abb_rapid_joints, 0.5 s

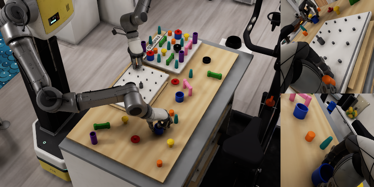R joints 45 33 -44 79 57 -55 -6, 743 -159 867, 0 0 -100, 71 71 0, 35, tips 14 24 134, 26 75 136, 7 75 135, -11 45 61. L joints 57 64 -86 126 -149 43 -122, 436 142 871, -1 -4 -100, -77 64 -2, 13, tips 15 -32 134, 22 -61 136, 2 -61 134, -11 -46 60. Torso joints 803. Base. Camera 1244 -1077 2190, -37 58 -72, 87 50 -5
T_ROB_R: MoveAbsJ [44.6,32.9,-44.2,78.6,56.9,-55.4,-6.0], vmax, fine, tool0;
T_ROB_R: g_MoveTo 35.0;
T_ROB_R: Set_thumb [14.1,23.7,134.3];
T_ROB_R: Set_index [25.6,75.1,135.7];
T_ROB_R: Set_middle [6.8,74.7,135.2];
T_ROB_R: Set_ring [-10.7,45.2,61.0];
T_ROB_L: MoveAbsJ [57.1,63.7,-85.6,125.7,-148.6,42.6,-122.3], vmax, fine, tool0;
T_ROB_L: g_MoveTo 12.7;
T_ROB_L: Set_thumb [15.5,-32.0,134.3];
T_ROB_L: Set_index [22.3,-61.2,136.3];
T_ROB_L: Set_middle [1.6,-60.6,133.5];
T_ROB_L: Set_ring [-10.6,-46.3,60.1];
Set_torso [802.8];
Set_base [0.0,0.0,0.0];

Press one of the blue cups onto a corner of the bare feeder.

T_ROB_R: MoveAbsJ [39.1,38.3,-42.8,98.3,52.6,-61.4,3.3], vmax, fine, tool0;
T_ROB_R: g_MoveTo 20.1;
T_ROB_R: Set_thumb [15.2,38.8,131.1];
T_ROB_R: Set_index [24.6,67.1,134.4];
T_ROB_R: Set_middle [6.8,67.8,133.2];
T_ROB_R: Set_ring [-10.7,47.0,60.2];
T_ROB_L: MoveAbsJ [57.5,63.8,-85.5,126.0,-148.1,43.4,-122.4], vmax, fine, tool0;
T_ROB_L: g_MoveTo 16.7;
T_ROB_L: Set_thumb [15.1,-30.0,133.8];
T_ROB_L: Set_index [20.8,-63.9,136.6];
T_ROB_L: Set_middle [1.3,-61.7,133.9];
T_ROB_L: Set_ring [-10.6,-46.3,60.0];
Set_base [0.0,0.2,0.0];
